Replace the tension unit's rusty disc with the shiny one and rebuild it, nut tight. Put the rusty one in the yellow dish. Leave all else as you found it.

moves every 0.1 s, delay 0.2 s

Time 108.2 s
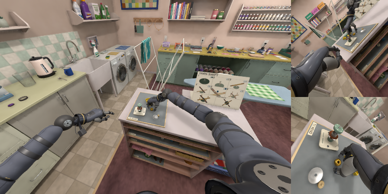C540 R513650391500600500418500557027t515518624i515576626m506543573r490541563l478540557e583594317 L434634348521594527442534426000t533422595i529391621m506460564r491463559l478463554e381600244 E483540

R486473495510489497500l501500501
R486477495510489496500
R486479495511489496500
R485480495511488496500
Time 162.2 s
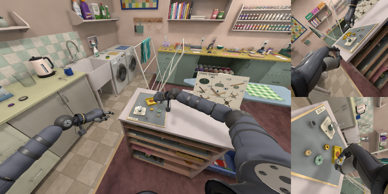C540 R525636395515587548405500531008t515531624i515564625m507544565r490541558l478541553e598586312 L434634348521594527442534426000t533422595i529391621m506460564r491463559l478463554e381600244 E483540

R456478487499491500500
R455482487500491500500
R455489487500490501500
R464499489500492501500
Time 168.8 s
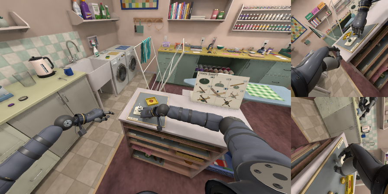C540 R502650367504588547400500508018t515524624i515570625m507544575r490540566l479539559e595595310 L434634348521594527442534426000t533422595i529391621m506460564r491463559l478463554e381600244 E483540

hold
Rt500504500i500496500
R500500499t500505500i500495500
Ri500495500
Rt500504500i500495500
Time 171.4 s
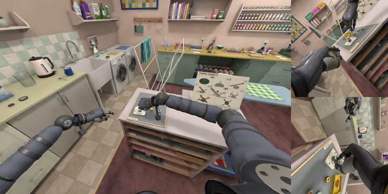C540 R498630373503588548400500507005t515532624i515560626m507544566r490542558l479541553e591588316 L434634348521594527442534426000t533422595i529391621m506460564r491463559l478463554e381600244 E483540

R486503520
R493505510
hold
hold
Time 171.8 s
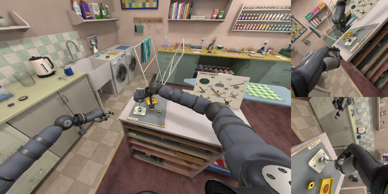C540 R489625385503588547400500506005t515532624i515560626m507544566r490542558l479541553e581585323 L434634348521594527442534426000t533422595i529391621m506460564r491463559l478463554e381600244 E483540

hold
hold
hold
R500501500
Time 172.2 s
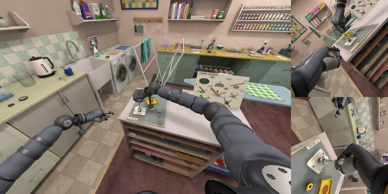C540 R489625386502588548400500506005t515532624i515560626m507544566r490542558l479541553e579585323 L434634348521594527442534426000t533422595i529391621m506460564r491463559l478463554e381600244 E483540

hold
hold
hold
R499502500
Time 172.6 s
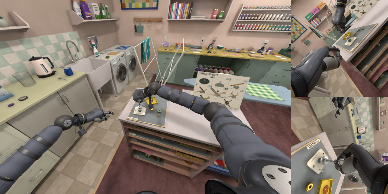C540 R489625386502588548400500506005t515532624i515560626m507544566r490542558l479541553e579585323 L434634348521594527442534426000t533422595i529391621m506460564r491463559l478463554e381600244 E483540

R499504499
R500504499
R501504500
R501504500
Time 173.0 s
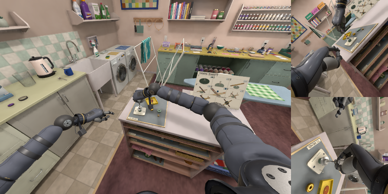C540 R488627385502588548400500506005t515532624i515560626m507544566r490542558l479541553e579585323 L434634348521594527442534426000t533422595i529391621m506460564r491463559l478463554e381600244 E483540

R500504500
hold
R500501500
hold
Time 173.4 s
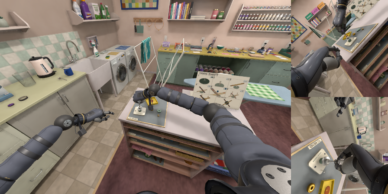C540 R488628385502588548400500506005t515532624i515560626m507544566r490542558l479541553e579586322 L434634348521594527442534426000t533422595i529391621m506460564r491463559l478463554e381600244 E483540

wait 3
R500506500
R500512500
R500516499
R500516499
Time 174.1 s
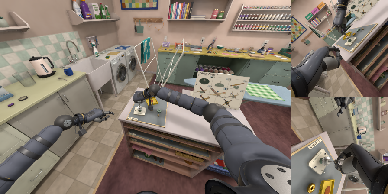C540 R489629386502588548400500506005t515532624i515560626m507544566r490542558l479541553e579587322 L434634348521594527442534426000t533422595i529391621m506460564r491463559l478463554e381600244 E483540

R500513499
R500508500
R500505500
hold
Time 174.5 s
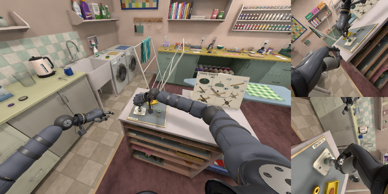C540 R489636385502588548400500506005t515532624i515560626m507544566r490542558l479541553e579589321 L434634348521594527442534426000t533422595i529391621m506460564r491463559l478463554e381600244 E483540

hold
hold
Rt501505499i501494498
Rt500502500i500498500
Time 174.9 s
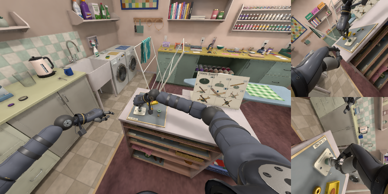C540 R488637385502588548400500506005t515532624i515560626m507544566r490542558l479541553e578590321 L434634348521594527442534426000t533422595i529391621m506460564r491463559l478463554e381600244 E483540

Rt500499500i500501500
Rt500498500i500502500
Rt500497500i500503500
Rt500496500i499505500
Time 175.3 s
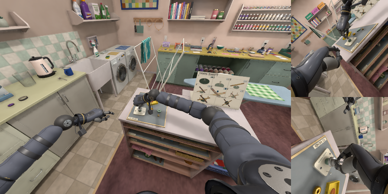C540 R488637385502588548400500506006t515531625i515561626m507544566r490542558l479541553e578590321 L434634348521594527442534426000t533422595i529391621m506460564r491463559l478463554e381600244 E483540

Rt500494500i499507500m500500502r500499503l500498502
Rt500496500m499501504r500499504l500498503
Rl500499502
Rm499501503l500500502
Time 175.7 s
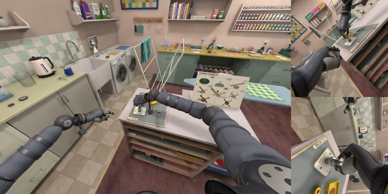C540 R489637385502588548400500506013t515527625i515566626m507544566r490541559l479541553e578590321 L434634348521594527442534426000t533422595i529391621m506460564r491463559l478463554e381600244 E483540

Rm500500502r500500502l500500502
Rm500500502
R500498500t500497500i500502500m500500502r500500502l500500502
R500490500t500491500i500508500m500500502r500500502
R501480500r500500502l501500502
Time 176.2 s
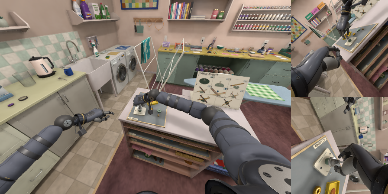C540 R489637385502588548400500506018t515525625i515570626m506545571r490540563l478539557e578590321 L434634348521594527442534426000t533422595i529391621m506460564r491463559l478463554e381600244 E483540

R504469500r500500502
R509464500500502500500m500499501
R523477500500505500500
R537496501501508500500m500499501
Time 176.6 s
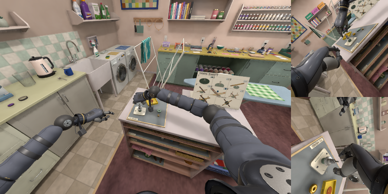C540 R489629385502588548400500506029t514517625i515577626m506545573r490540565l479539559e580587322 L434634348521594527442534426000t533422595i529391621m506460564r491463559l478463554e381600244 E483540

R544513501501509500500
R543522501501508500500m500500501
R540526501501508499500e525501484
R538526501501507499500
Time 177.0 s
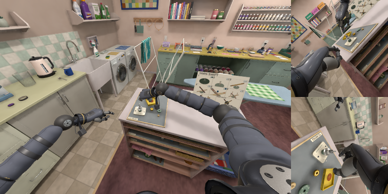C540 R503625386507587548401500516030t514516625i515578626m506544574r490540566l479539559e590585318 L434634348521594527442534426000t533422595i529391621m506460564r491463559l478463554e381600244 E483540

R538526501500507500500
R537526500500507500500
R528522500501505500500
R517517500501503500500
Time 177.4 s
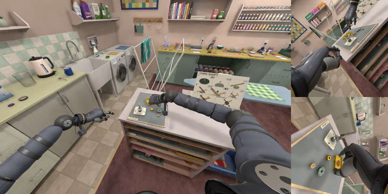C540 R520637386513587548404500527030t514516625i515578626m506544574r490540566l479539559e601586311 L434634348521594527442534426000t533422595i529391621m506460564r491463559l478463554e381600244 E483540

R507510501
hold
hold
hold
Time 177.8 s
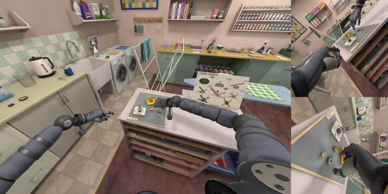C540 R529644386515586548405499532030t514516625i515578626m506544574r490540566l479539559e604587307 L434634348521594527442534426000t533422595i529391621m506460564r491463559l478463554e381600244 E483540

R500506499
R500512499
R500516499
R500516500
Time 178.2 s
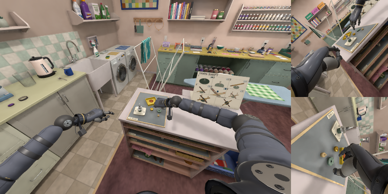C540 R529645386516586548405499532030t514516625i515578626m506544574r490540566l479539559e604588307 L434634348521594527442534426000t533422595i529391621m506460564r491463559l478463554e381600244 E483540

R500512500
R500507499
hold
hold
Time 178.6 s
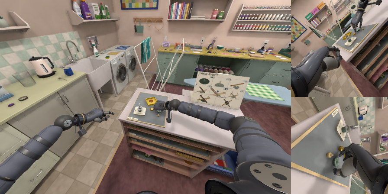C540 R529652386516586548405500532030t514516625i515578626m506544574r490540566l479539559e603590306 L434634348521594527442534426000t533422595i529391621m506460564r491463559l478463554e381600244 E483540

Rt501500500
Rt501509500i500489500
Rt501513500i501486500
hold
Rt500504500i500496499
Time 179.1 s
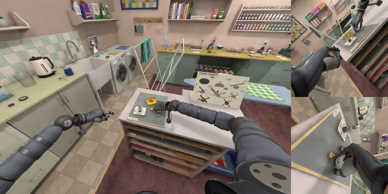C540 R529652386516586548405499532028t514517625i515576626m506544574r490540566l479539559e603591306 L434634348521594527442534426000t533422595i529391621m506460564r491463559l478463554e381600244 E483540

Rt501503499i501492498m500500499r500500499l500500499
Rt501505498i501490497m500500497r500500497l500500497
Rt501503498i501493498
Rt501504499i501495499m500500497r500500497
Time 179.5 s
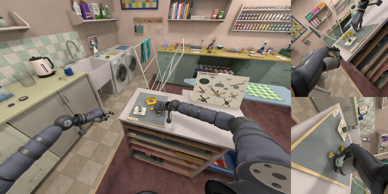C540 R529652386516586548405499532019t514523625i515569626m506544574r490540566l479539559e603591306 L434634348521594527442534426000t533422595i529391621m506460564r491463559l478463554e381600244 E483540

Ri500496499m500500497r500500497l500501498
Rm500500497
hold
R500496500
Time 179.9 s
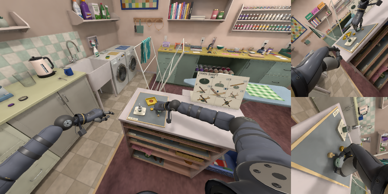C540 R529652386516586548405499532020t515521624i515567626m506544570r490540562l479540556e603591306 L434634348521594527442534426000t533422595i529391621m506460564r491463559l478463554e381600244 E483540

R500489500
R495479501500499500500
R485469500500497500500
R472464499500495500500
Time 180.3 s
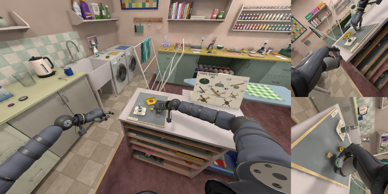C540 R529649386516586548405500531020t515521624i515567625m506544569r490540561l479540555e603590306 L434634348521594527442534426000t533422595i529391621m506460564r491463559l478463554e381600244 E483540

R462467499499493500500
R456470500499492500500
R456471500500492500500
R454474499501491500500
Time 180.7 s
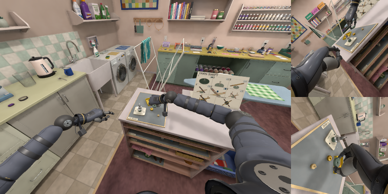C540 R515635386511587549403500523019t515521624i515567625m506544569r490540561l479540555e599587311 L434634348521594527442534426000t533422595i529391621m506460564r491463559l478463554e381600244 E483540

R452480499500490500500
R457489499500492500500e470496516
R468500499500494500500
R481505499500496500500
